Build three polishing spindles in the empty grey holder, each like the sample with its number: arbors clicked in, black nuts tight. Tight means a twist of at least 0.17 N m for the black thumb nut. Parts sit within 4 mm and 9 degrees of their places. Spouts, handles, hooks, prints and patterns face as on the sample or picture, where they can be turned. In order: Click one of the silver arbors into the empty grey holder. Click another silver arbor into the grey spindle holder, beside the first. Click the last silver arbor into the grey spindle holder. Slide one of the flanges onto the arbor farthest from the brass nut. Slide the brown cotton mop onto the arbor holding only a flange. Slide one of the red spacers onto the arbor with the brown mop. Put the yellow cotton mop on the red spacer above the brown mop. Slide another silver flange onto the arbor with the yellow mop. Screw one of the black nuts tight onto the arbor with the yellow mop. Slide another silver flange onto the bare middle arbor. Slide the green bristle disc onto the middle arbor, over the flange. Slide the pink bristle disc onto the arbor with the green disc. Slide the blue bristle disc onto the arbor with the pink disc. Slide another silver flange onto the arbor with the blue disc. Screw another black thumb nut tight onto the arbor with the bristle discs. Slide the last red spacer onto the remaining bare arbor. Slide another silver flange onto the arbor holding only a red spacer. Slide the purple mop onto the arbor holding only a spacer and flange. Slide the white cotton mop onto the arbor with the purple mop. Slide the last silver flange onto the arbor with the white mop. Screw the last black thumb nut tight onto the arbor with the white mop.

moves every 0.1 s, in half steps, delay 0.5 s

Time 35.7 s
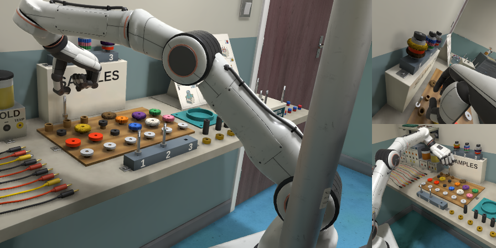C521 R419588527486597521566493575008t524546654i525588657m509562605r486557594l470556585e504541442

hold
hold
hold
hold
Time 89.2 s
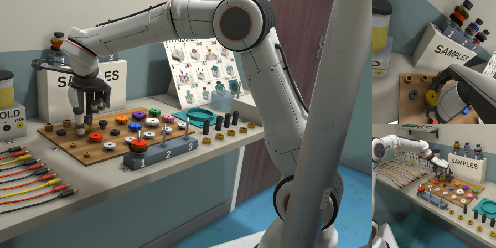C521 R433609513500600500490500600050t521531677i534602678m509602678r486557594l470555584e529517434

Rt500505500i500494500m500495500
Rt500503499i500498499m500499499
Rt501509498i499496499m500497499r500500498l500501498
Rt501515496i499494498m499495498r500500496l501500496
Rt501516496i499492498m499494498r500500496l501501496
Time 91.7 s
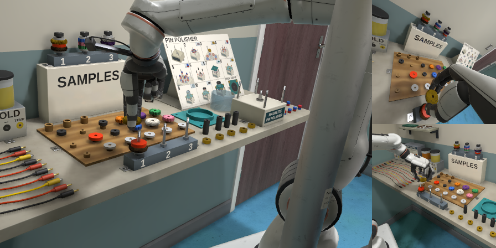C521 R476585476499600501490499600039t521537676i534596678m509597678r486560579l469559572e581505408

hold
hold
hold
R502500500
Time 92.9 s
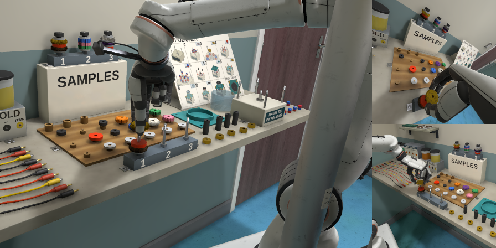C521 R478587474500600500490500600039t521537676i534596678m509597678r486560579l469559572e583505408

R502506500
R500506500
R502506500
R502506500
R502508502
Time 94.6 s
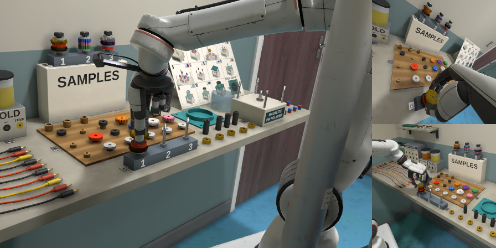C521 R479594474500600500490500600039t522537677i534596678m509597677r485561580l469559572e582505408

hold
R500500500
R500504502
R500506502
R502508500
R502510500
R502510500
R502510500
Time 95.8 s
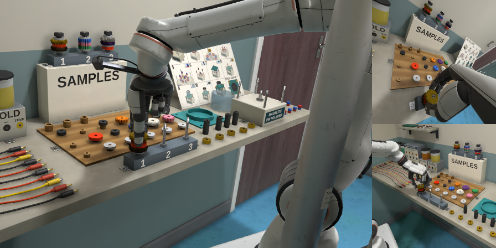C521 R478596474500600500490500600039t522537677i534596678m509597677r485561580l469559572e581505408

hold
Rt501516496i499491498m500493498
Rt500505499i500497499m500498499
R502496500t500499500i500501500m500501500
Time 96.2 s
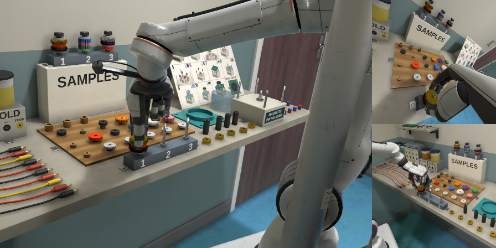C521 R478597474500600500490500600039t522537677i534596678m509597677r485561580l469559572e580505409

R502494500t500499500i500502500m500501500
R500486500t500499500i500502500m500502500
R500478504t500498500i500502500m500502500
R497460514500494500500t500497500i499503500m500504500
R493446530500486500500m500503500
R486452549500478500500m500500499
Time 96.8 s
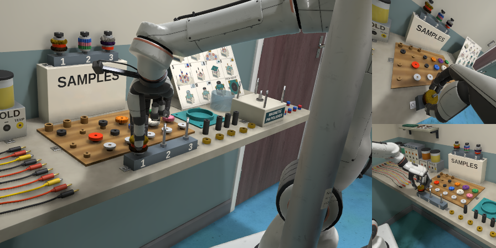C521 R478597474500600500490500600042t522535677i534597678m509598678r485561580l469559572e581505408

R480474567500470500500i500501500m500499500r500499502l501498503
R477494574500466502500r501495505l500497504
R479506574500468502500r501497508l500497508
R482524567502470502500r501499505l500500505
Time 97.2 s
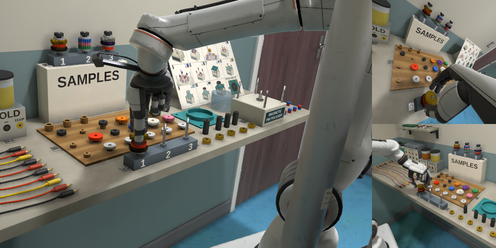C521 R478590476500600500487500599049t521531677i533600678m509602678r485561580l469559572e582505408

R485542557502474502500r500500504l501500503
R491558537502484504500r499500503l501500502
R496562520502492504500l501500502
R501552506r500500503l500500502
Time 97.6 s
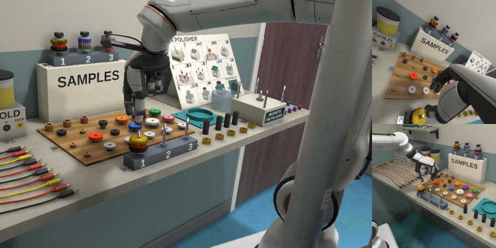C521 R473586490501600499465501594049t522531677i533602678m509601678r486557584l469557576e575505409

R502532500r500500503l500500502
R502516498r500500503
Rr500500502l501500502
Rl501499501
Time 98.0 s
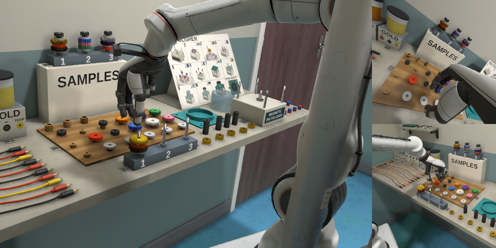C521 R470595501501600499450501586049t522531677i533602678m509601678r486557589l469556581e568504413

hold
R502500498t500503500i500496500m500498500
R502508498t500505500i500494500m500495500
R504516500t500505500
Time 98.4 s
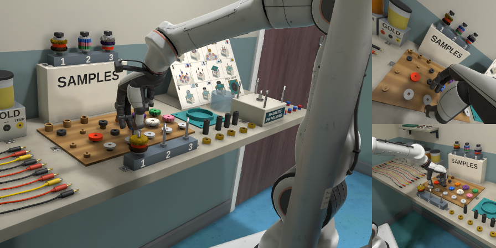C521 R470602502500600500449500586049t522531677i533602678m509601678r486557593l469556583e567504414

R504526500t500502500m500499500
R502530500t500509498i500495499m500497499r500501498l500500498
R502528500t500502500i500498500m500499500r499500500l501500500
R502520500t500507498i500496499m500496499r500500498l500501498
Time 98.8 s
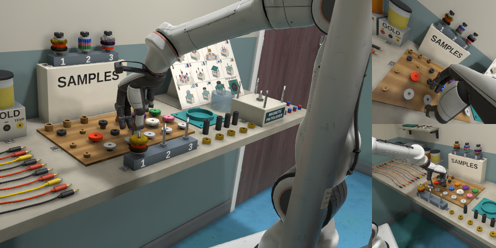C521 R470602501500600500449500586044t522534677i533598678m509599678r486557594l470555584e567504414

R502510498t499496501i500502500m500500501r500500501l500500501
Rr500500501
hold
hold
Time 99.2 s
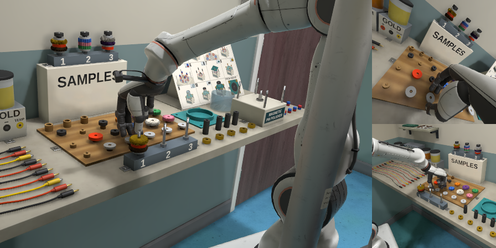C521 R470608501500600500449500586032t522541676i533593678m509595677r486557592l470555583e565504416

Rt500505500i500496500m500495500
hold
Rt500506500i500496500m500494500
Rt500504500i500496500m500494500
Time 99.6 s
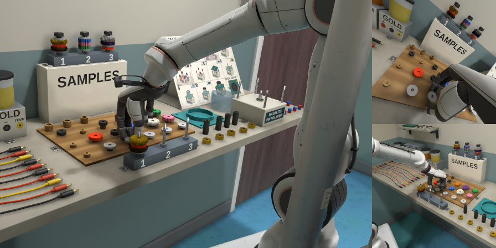C521 R470610501500600500449500586036t521538677i533595678m509595678r486557594l469555584e565504416

Rt500499500i500496500m500499500
Rt500504499i500499500m500498499
Rt501511497i500498499m500496498r500500497l501501498
Rt502515496i499496498m499493497r500500496l501501496
R502492500t501511497i499496499m499495498r500500496
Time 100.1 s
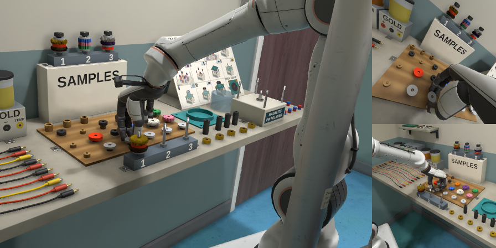C521 R470610501500600500449500586028t521542677i533591678m509590678r486557594l469555584e565504416

R502480500i499495499m500494498r500500496l501501496
R502458496r500500496l501501497
R505434490r500501496l501501497
R510422473t500511497r500501496l500501497
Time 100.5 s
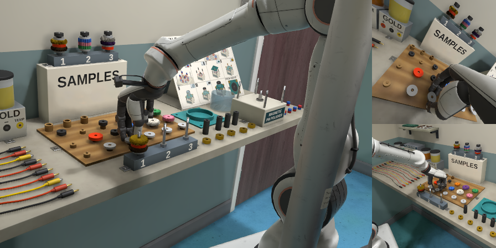C521 R470610501500600500449500586026t521543677i534590678m509589678r486557592l470556583e565504416

R516422453t500512497i499494498m499493497r500501496l500501497
R524430432t501513497m499492497r500501496l500501497
R529446418t501515496i499493498r500501497l500501497
R530464414r499501497
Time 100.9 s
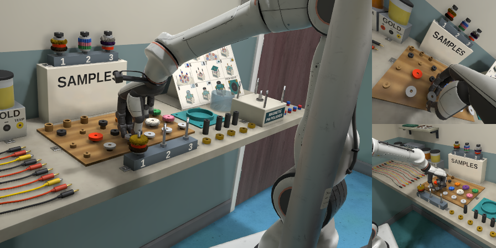C521 R470604501500600500450500586025t522543676i533590678m509589678r486557587l470557578e568504413

R527482420r499502498
R519502439
R511520471
R503524494
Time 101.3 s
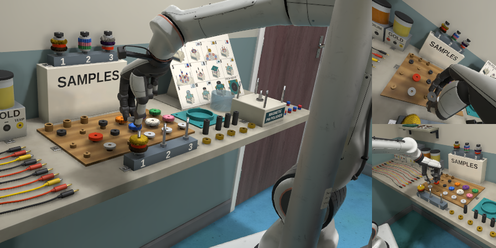C521 R474588489499600501450499586025t521543676i533590678m509589678r486558582l469559574e582506404

hold
R502502500
hold
hold
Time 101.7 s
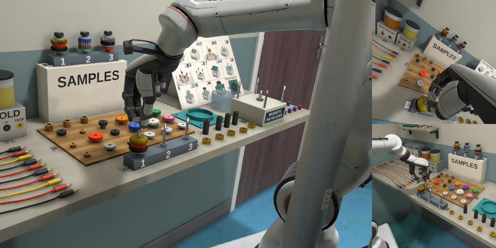C521 R479585474499600501450499586024t521544676i533590678m509589678r486560580l469559573e591508401

R502502500t501520494i499491497m500489496r500501499
R502506500t502522494i499490497
R502508500
R502508500
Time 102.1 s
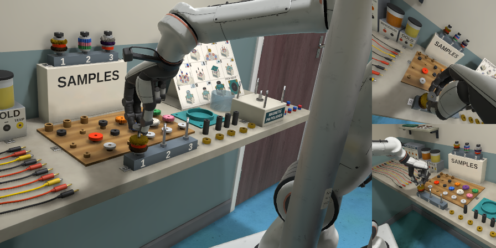C521 R479588474500600500449500586024t521544676i533590678m509589678r486560580l469559573e591508402

R502506500
R502506500
R500508500
R500510500
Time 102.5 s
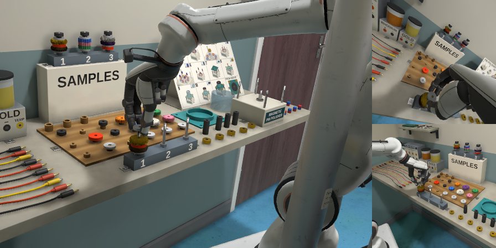C521 R479589474500600500449500586024t521544676i534589678m509589678r486561579l469559573e591508402

R502510500
R502508500
R502506500
hold
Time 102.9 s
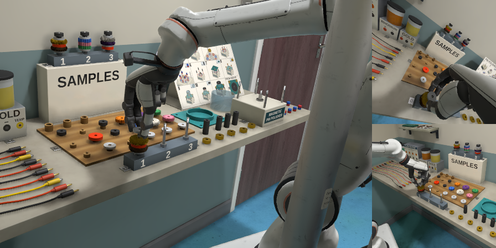C521 R479591474500600500449500586024t521544676i534589678m509589678r486561579l469559573e590507402

R502502500
hold
hold
hold
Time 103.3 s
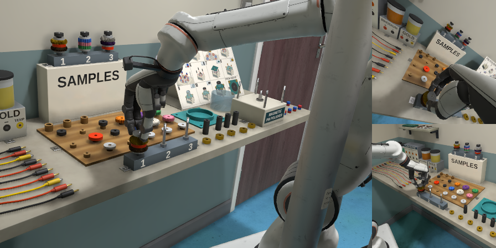C521 R479593474500600500449500586024t521544676i534589678m509589678r486561579l469559573e590507402

Rt501511497i499495499m500494498
R502500500t500499500i500499500m500499500
R502498500i500501500m500501500
R502496500t500499500i500502500m500502500
R500488500t500499500i500502500m500502500
R498476502500498500500t500498500i500503500m500503500
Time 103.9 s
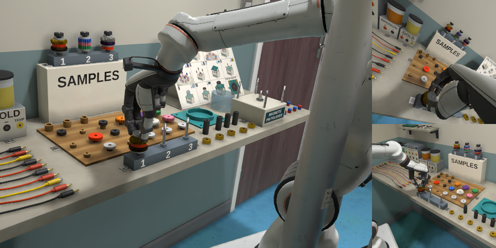C521 R479593474500600500449500586024t521544676i534589678m509589678r486561579l469559573e590507402

R489462507500488500500t500497500i500503500m500503500
R479456512500478500500i500502500m500503500r500499502l500499502
R470470517500472500500i499500500r500499505l501497504
R464490519500466500500r500498505l501497508
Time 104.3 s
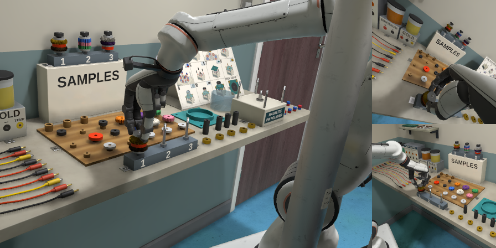C521 R479592474500600500449500586028t521542677i534592678m509591679r486561579l469559573e590507402

R462504523500464500500m500500499r500498509l501499505
R462510523498464502500l500500503
R462512523498464502500r500499506l500500502
R462510521500466502500l500500502
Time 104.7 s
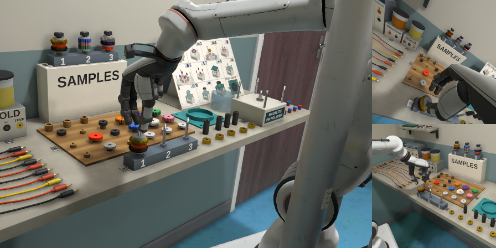C521 R475584476500600500440500580034t521539677i534594678m509594679r486560581l469559574e587507402

R462510521500466504500r500500503l501500502
R464512523500464504500l501500502
R462512523500464504500l501500502
R462512521500464504500
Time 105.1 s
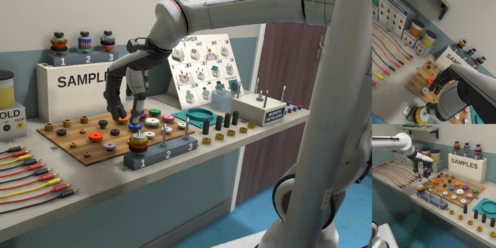C521 R467585480501600500421501561034t521539677i533594678m509594678r486557590l469556580e578505407

R464512521500464502500l500499502
R464512523498464502500
R462512521498464502500
R462512521500466502500
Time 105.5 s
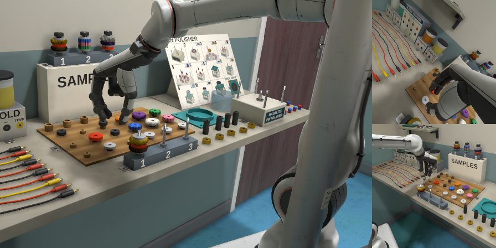C521 R458588485501600500407501537034t521539677i533594678m509595678r486557594l470556583e567504414

R464512519500466502500l501500500
R464512519498464502500
R464512521498464502500
R464510521500466502500
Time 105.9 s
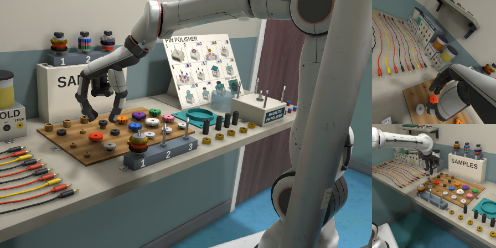C521 R450590490501600500401501510034t521539677i533594678m509595678r486557594l469555585e556506425

R464510521500466502500
R462510521500464500500
R462510521500464500500
R462510521500464502500
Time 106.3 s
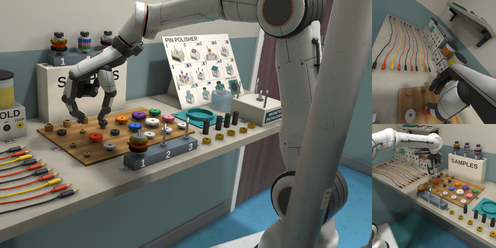C521 R441593495501600500402501482034t521539677i533594678m509595678r486557594l470555585e544511437

R464510521498466502500
R464510521498466500500
R468510517500470500500
R473508514500474500500
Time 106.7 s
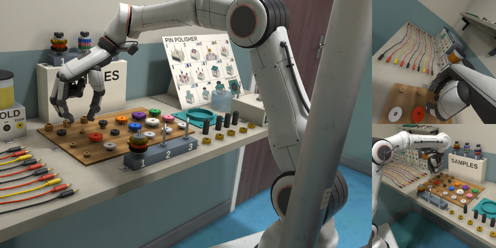C521 R432596499501600501410501456034t521539677i533594678m509595678r486557594l470555585e532521448

R477506512500476500500
R483516509500484500500
R492520503500492500500
R498510502
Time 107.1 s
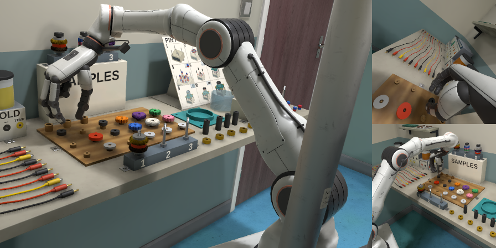C521 R424598504500600500425500434034t521539677i533594678m509595678r486557594l470555585e519537460

R502502500
hold
hold
hold
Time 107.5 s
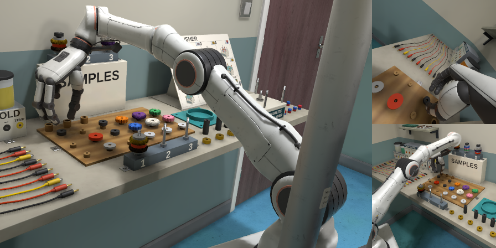C521 R419601507500600500436500424034t521539677i533594678m509595678r486557594l470555585e511552466

hold
hold
R504496496
hold
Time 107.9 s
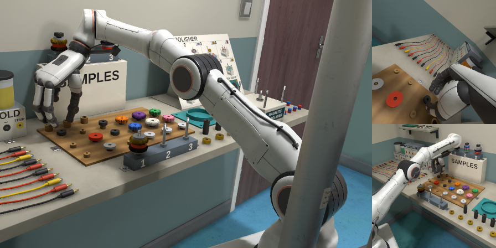C521 R419602507500600500436500423034t521539677i533594678m509595678r486557594l470555585e511553466

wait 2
R502506500t500502500i500499500m500498500
R504516502t501505499i500498500r500500499l500500499
R504526502t500501500r499500500l500501500
R504528500t500505499i500498500m500498500r500500499l500500499
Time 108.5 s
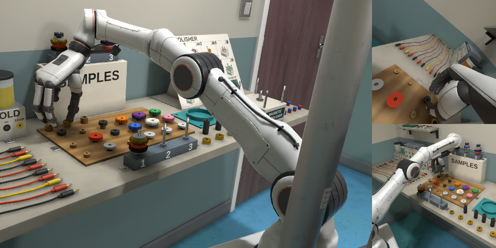C521 R419602506500600500436500423034t521539677i533594678m509595678r486557594l470555585e511552465

R502526498t500499500i501500500m500500501r500500501l500500501
R502518498
Ri500501500m500501500
R502500500l501500500
hold
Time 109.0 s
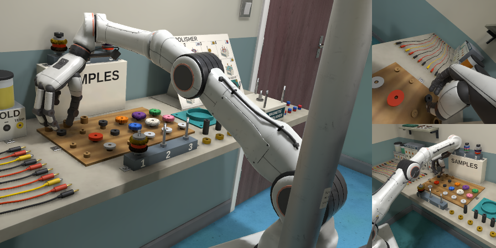C521 R419607507500600500436500423029t521542676i533592678m509593678r486557593l470556584e511552465

hold
Rt500501500i500498500m500497500
Rt500503500i500496500m500495500
hold
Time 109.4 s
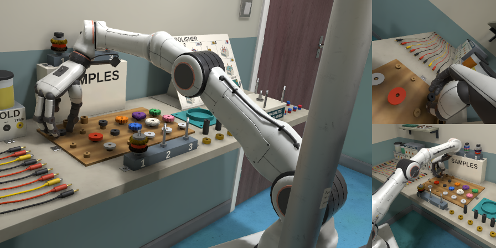C521 R419610507500600500436500423030t521541676i534592678m509592678r486557594l469555585e512551465

Rt500503500i500495500m500495500
Rt500503500i500495500m500495500
Ri500495500m500495500
R504500498t500499500i500494500m500500499
Rt500503499i500498499m500498499r500500499l500500499
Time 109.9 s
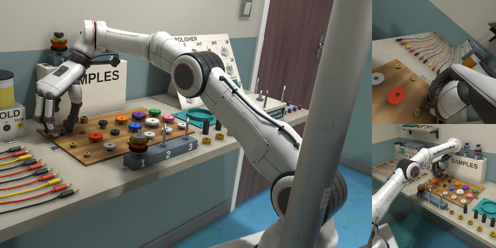C521 R419610507500600500436500423026t522543676i534590678m509589678r486557594l470555585e512551465

Rt501510497i499497498m500496498r500500496l500501497
Rt501516496i499495498m499493498l501500496
R502498500r500500496l501501496
R502488500i499494498r500500496l501501496
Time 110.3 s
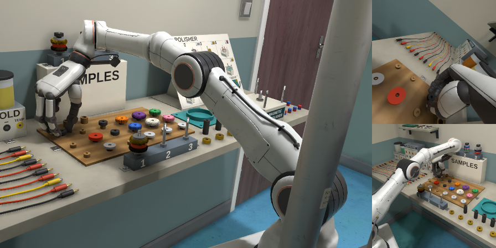C521 R419610507500600500436500423020t522544677i534586678m509585678r486557594l470555585e512551465

R506476499i498493498m500493497r500500496
R521468490500506500500r500501496l500501497
R536466481500512500500r500501496l500501497
R546466474500516502500
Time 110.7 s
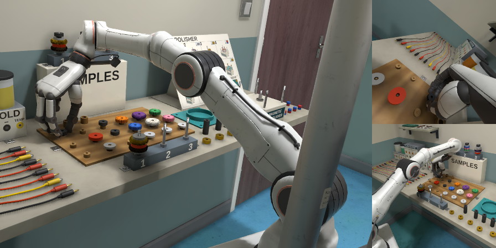C521 R419610507500600500436500423018t521546676i534585678m509584678r486557591l470556582e512551465

R555470473500520500500r499501496l500501497
R561474469500522500500
R567472466500524500500r500501497l500501497
R578470461500526500500r500502498
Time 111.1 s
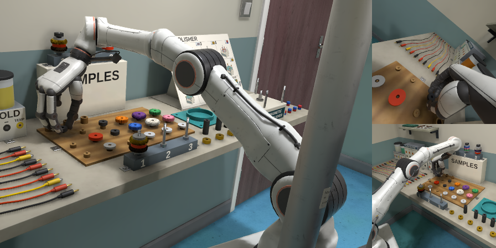C521 R422606506501600500434500425017t521546676i533585678m509584678r486558586l470557577e516542462

R584468455498528500500
R584468455498530498500
R586468455500530498500
R588466454500530498500
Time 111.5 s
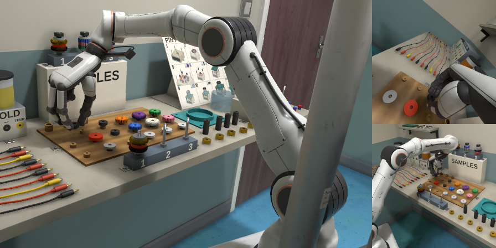C521 R433600499500600500423500436017t521546676i533585678m509584678r486558581l469559574e531523450

R588466454498532498500
R588466456498532498500
R584468457500530498500
R576472460500526498500
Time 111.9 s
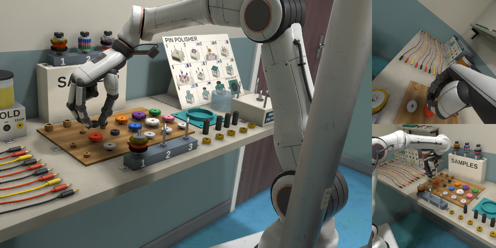C521 R450594490499600500411500455017t521546676i533585678m509584678r486560580l469559572e550509433

R557484471498520496500
R531502485498510496500
R512514495
hold
